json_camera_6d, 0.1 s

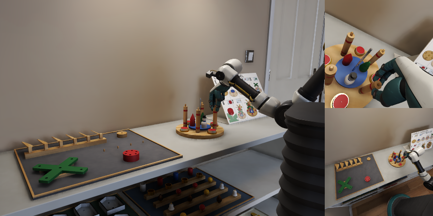R 261 2 1277, -1 99 16, -29 -16 94, 13, tips 15 33 124, 24 61 125, 6 60 125, -9 40 59, -21 40 54. Base. Camera 1205, 0 -98 -20
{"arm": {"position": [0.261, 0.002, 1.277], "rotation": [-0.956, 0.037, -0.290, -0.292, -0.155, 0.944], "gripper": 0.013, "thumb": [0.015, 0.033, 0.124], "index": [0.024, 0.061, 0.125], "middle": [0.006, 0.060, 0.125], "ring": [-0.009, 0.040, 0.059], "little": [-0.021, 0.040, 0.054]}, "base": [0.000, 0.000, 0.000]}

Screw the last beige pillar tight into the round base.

{"arm": {"position": [0.260, 0.001, 1.277], "rotation": [-0.972, -0.042, 0.231, 0.235, -0.164, 0.958], "gripper": 0.000, "thumb": [0.016, 0.041, 0.122], "index": [0.023, 0.057, 0.124], "middle": [0.006, 0.056, 0.123], "ring": [-0.010, 0.041, 0.057], "little": [-0.021, 0.041, 0.052]}, "base": [0.000, 0.000, 0.000]}
